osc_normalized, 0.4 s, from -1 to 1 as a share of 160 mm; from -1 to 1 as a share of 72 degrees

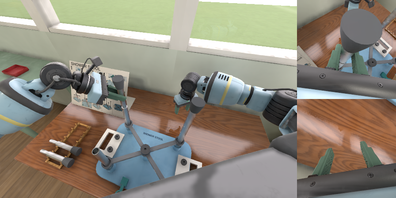R 520 -304 110, -1 -2 -100, -10 99 -2, 60. L 508 7 320, 5 -77 -64, -100 -8 1, 24. Base. Camera 172 -19 651, 65 -16 -74, -24 -97 0

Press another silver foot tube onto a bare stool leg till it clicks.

[0.000, 0.000, 0.000, 0.000, 0.000, 0.000, -0.08, -0.001, 0.000, -0.140, 0.000, 0.000, 0.000, 1.00, 0.000, 0.000, 0.000]
